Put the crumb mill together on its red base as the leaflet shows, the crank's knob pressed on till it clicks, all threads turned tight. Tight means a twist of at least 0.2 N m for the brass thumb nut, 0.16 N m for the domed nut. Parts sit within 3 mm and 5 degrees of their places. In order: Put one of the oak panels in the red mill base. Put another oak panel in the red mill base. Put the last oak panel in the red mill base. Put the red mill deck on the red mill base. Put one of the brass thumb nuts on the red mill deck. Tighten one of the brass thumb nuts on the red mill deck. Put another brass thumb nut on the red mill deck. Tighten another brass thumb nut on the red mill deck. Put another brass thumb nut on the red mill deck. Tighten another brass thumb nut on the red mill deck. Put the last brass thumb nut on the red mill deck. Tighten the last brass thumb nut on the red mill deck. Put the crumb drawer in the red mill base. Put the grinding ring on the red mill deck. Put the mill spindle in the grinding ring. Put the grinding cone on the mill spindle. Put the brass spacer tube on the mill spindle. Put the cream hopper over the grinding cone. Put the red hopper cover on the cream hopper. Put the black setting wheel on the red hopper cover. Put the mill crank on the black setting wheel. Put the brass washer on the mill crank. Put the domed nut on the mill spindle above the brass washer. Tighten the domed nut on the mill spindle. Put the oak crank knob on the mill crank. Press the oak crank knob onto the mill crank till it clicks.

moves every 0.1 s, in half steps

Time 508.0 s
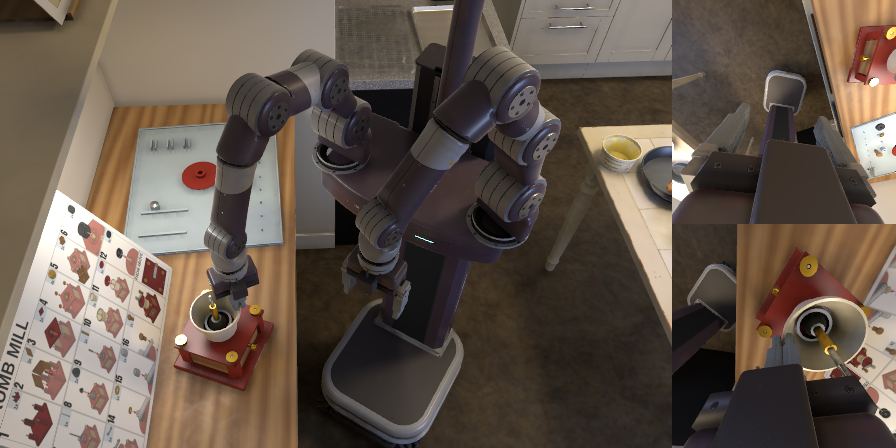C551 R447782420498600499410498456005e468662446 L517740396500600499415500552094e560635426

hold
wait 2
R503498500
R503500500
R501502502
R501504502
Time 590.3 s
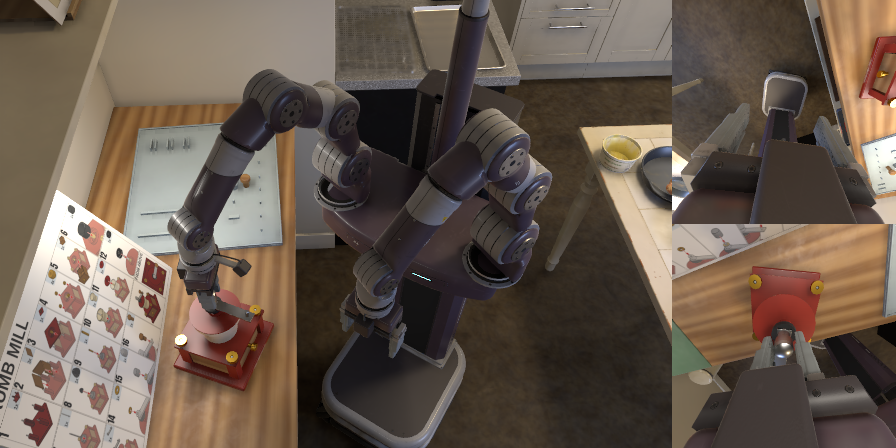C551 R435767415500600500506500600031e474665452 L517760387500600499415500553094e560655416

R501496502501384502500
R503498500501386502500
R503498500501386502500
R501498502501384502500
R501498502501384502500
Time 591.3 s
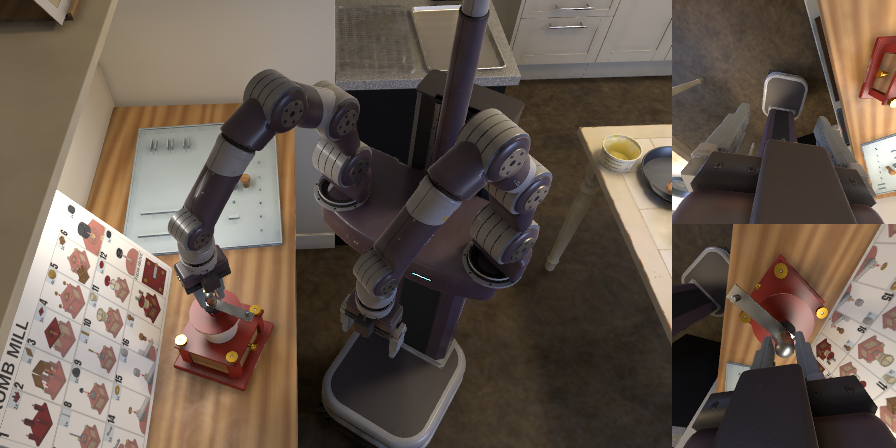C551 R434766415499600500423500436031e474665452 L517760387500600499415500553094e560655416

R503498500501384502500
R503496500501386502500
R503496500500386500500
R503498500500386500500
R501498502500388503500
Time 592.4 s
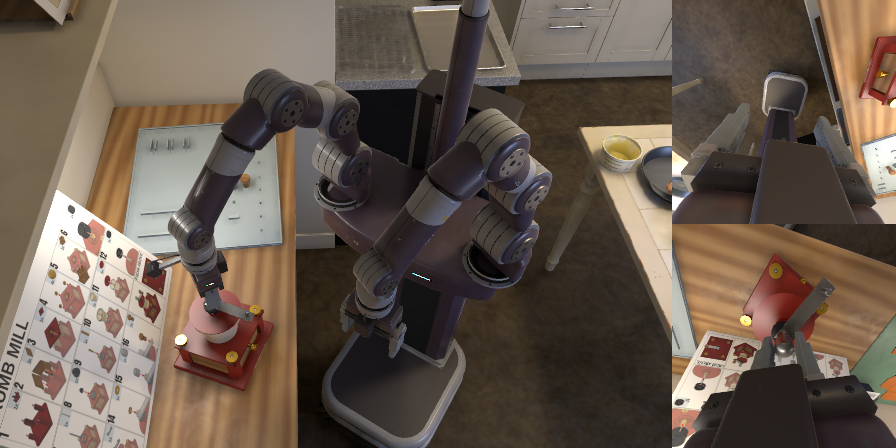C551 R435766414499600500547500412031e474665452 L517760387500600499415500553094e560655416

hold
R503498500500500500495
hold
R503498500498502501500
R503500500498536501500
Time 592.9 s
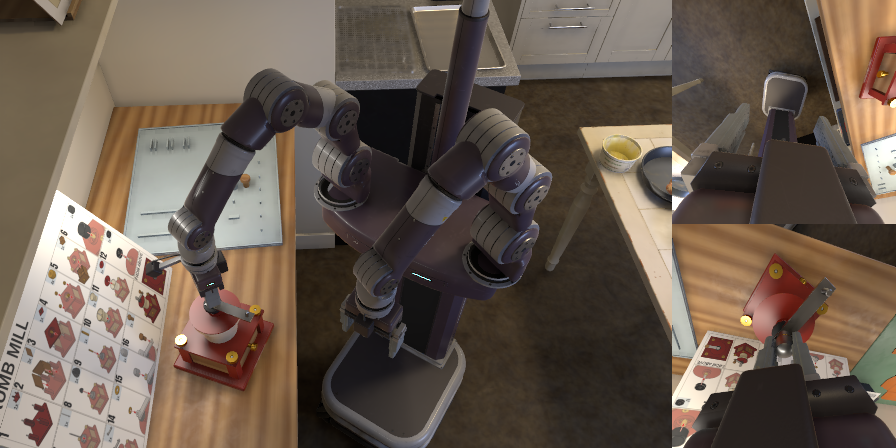C551 R435766415499600500546500411025e474665453 L517760387500600499415500553094e560655416

R501504502499582498495
R501506502499608498500
R501506502499616498500
R501506502499616498500
R501506502499616498500
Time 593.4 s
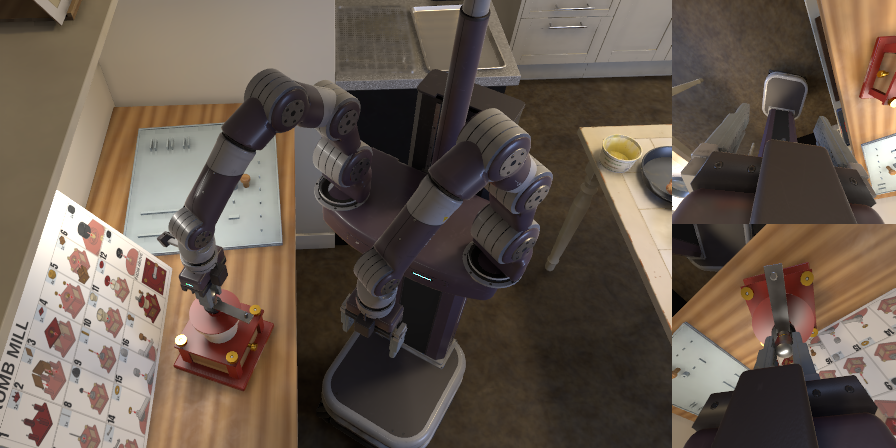C551 R435766415499600500454499411025e474665452 L517760387500600499415500553094e560655416

R501506502499616498500
R501506502499616498500
R502506503499616498500
R502506503499616498500
R502506503500616497500
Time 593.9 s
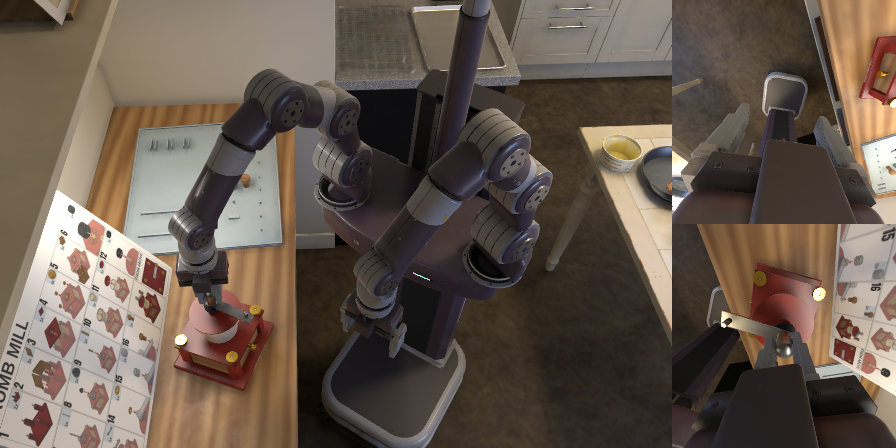C551 R435766415499600500400499502025e474665452 L517760387500600499415500553094e560656416

R504506502500616497500
R504506502499616498500
R504506502499616498500
R504506502498616497500
R504506502498616497500
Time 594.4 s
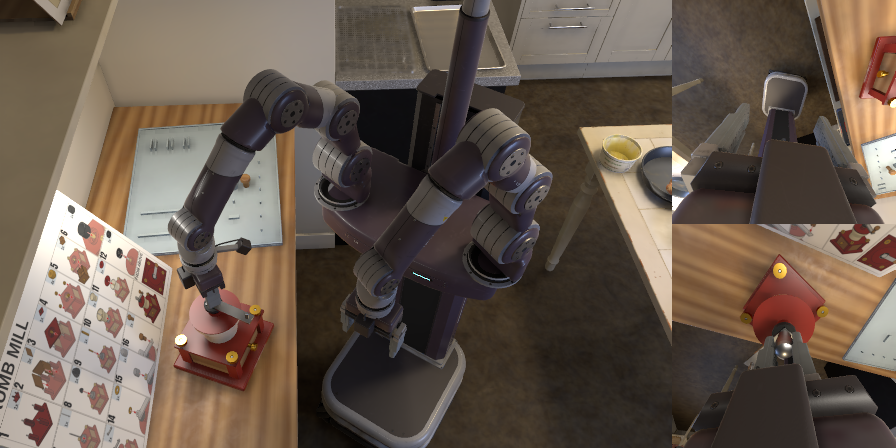C551 R435766415500600500457500590025e474665452 L517760387500600499415500553094e560656416

R504506502499614498500
R504506502499616498500
R504506502499616498500
R504506502499616498500
R503506500499616498500
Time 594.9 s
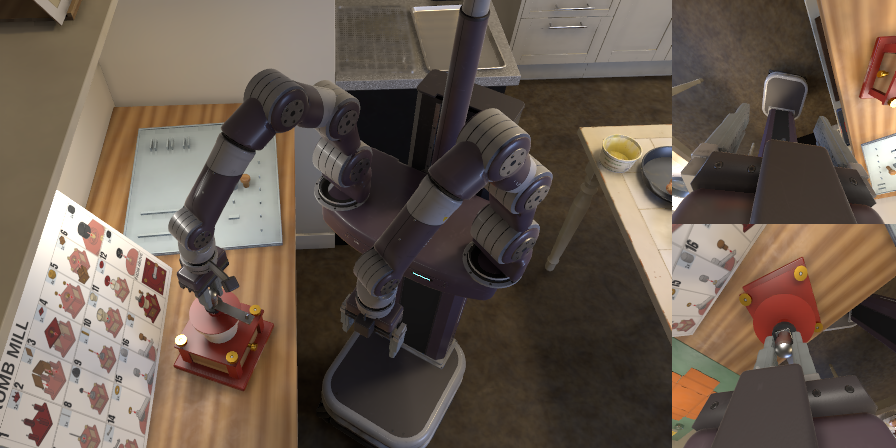C551 R435766415500600500561501579025e474665452 L517760387500600499415500553094e560656416

R501506502499616498500
R501506502499614498500
R502506503499614498500
R504506502499618498500
R503506500499614498500
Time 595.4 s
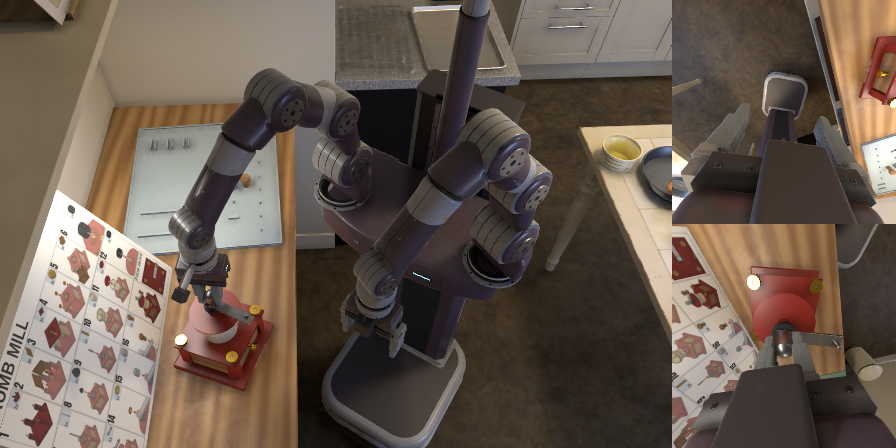C551 R435767414499600499598501480025e474665452 L517760387500600499415500553094e560656416

R503506500499580498500
R502504503500532497500
R504504502502508499500
hold
hold
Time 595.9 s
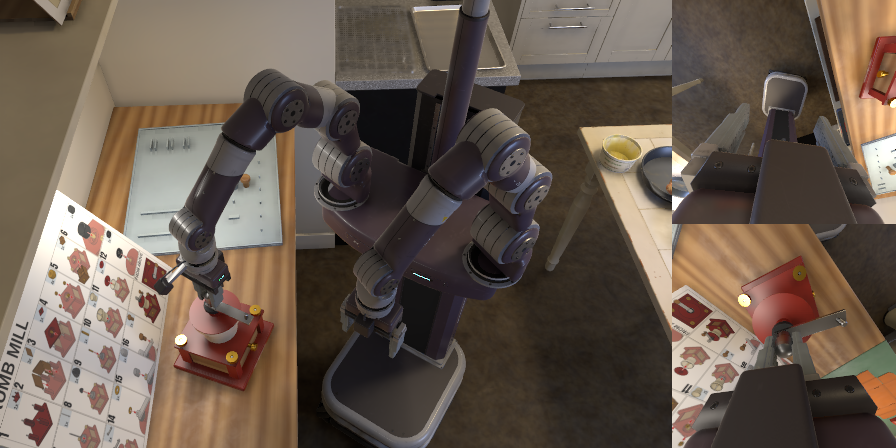C551 R435767414499600500585501447025e474665452 L517760387500600499415500553094e560656416

R502504503499500498510
R502504503499500498506
hold
R503500500
R503498500500498500500
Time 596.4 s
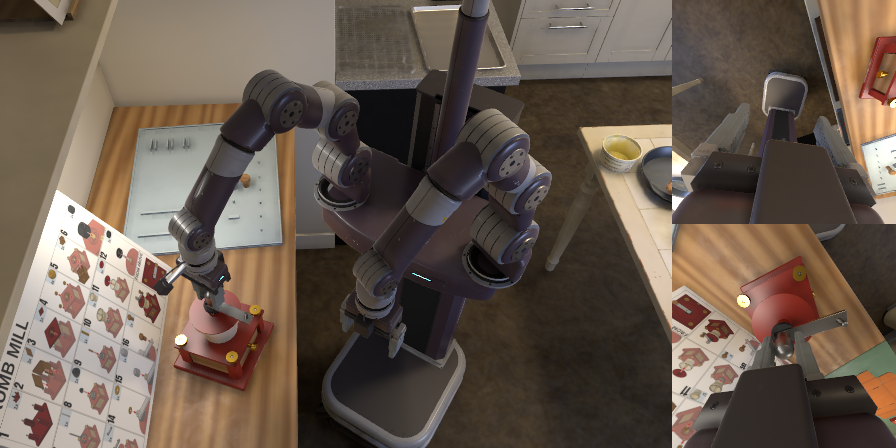C551 R435767414500600499585500447031e474665452 L517760387500600499415500553094e560656416

R502498503501464502500
R502498503501418502500
R503498500500392500500
R503498500500386500500
R501498502501384502500
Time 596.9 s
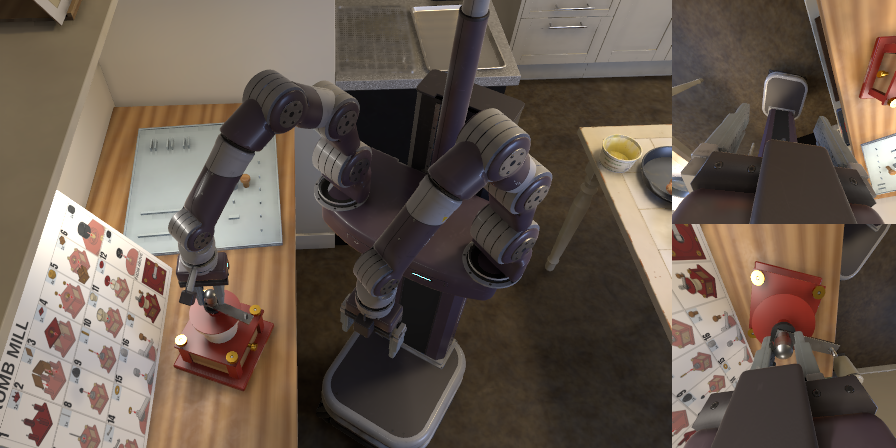C551 R435767414500600499600500507031e474665452 L517760387500600499415500553094e560655416

R502498503501384502500
R502498503500386500500
R501496502500386500500
R501496502501384502500
R503498500501384502500
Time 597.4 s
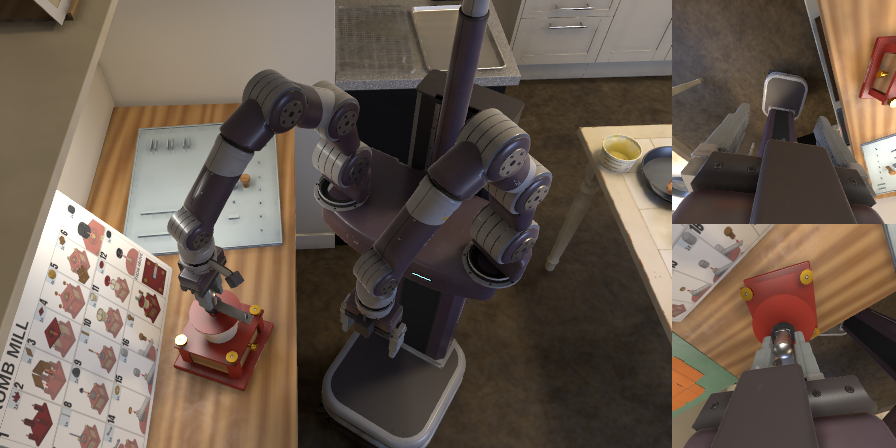C551 R435767415500600500528500596031e474665452 L517760387500600499415500553094e560655416

R503498500500386500500
R501498502500386500500
R501498502501386502500
R501498502501386502500
R501498502501384502500
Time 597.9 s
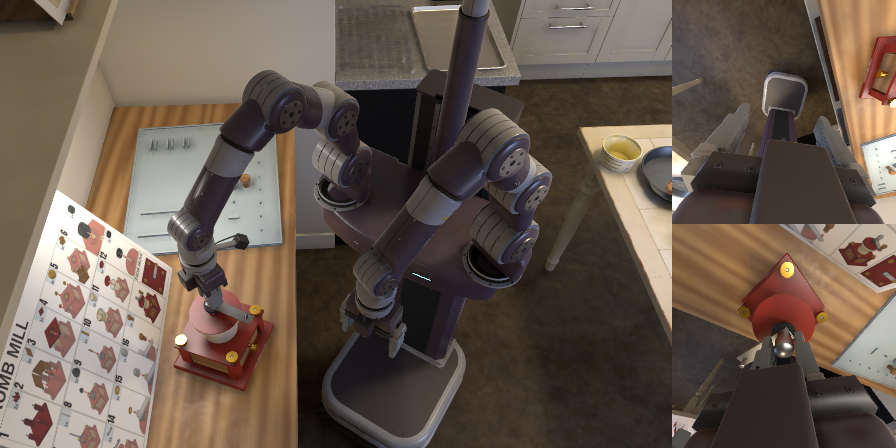C551 R435767415500600500434500576031e473665452 L517760387500600499415500553094e560655416

R501498502501384502500
R503498500501386502500
R503496500500386500500
R501496502500384500500
R501498502500384503500
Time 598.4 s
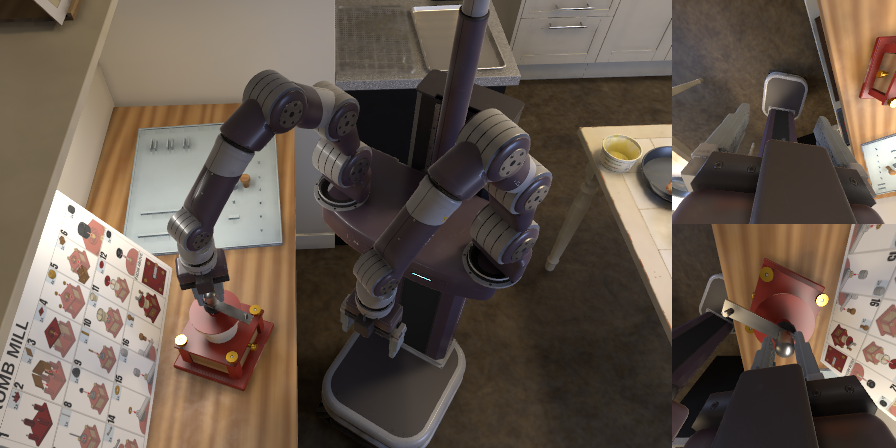C551 R435767415500600500407500464031e474665452 L517760387500600499415500553094e560655416

R503498500500386503500
R503498500501386502500
R503498500501384502500
R503498500501384502500
R501496502501386502500
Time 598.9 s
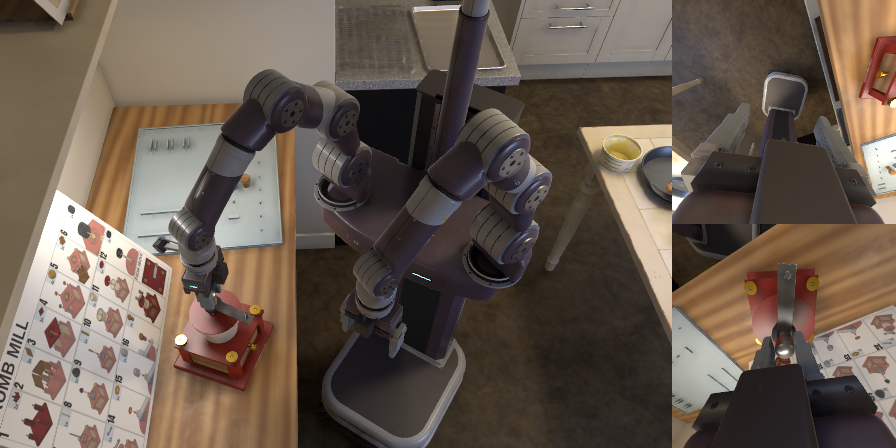C551 R435767415499600500480500402031e474665452 L517760387500600499415500553094e560655416

R501496502500386500500
R503498500498422501500
R503498500498470501500
R503498500500494500500
hold
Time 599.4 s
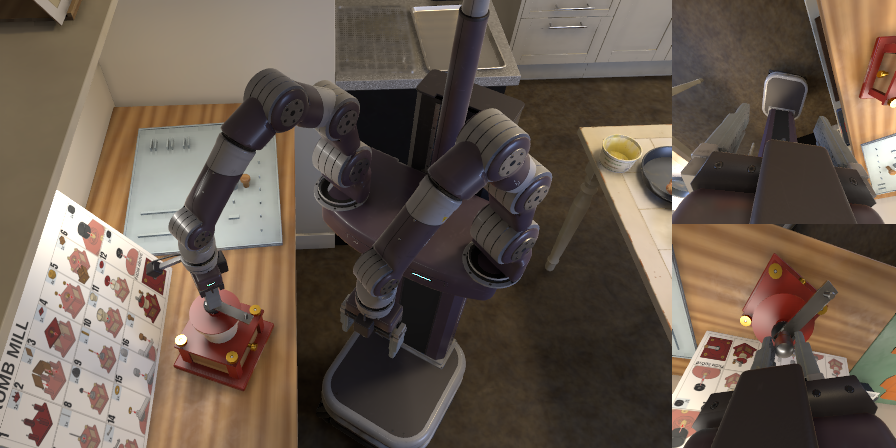C551 R435766414499600499547500412031e474665452 L517760387500600499415500553094e560655416

R501498502500500500495
hold
R501498502500502500495
hold
hold
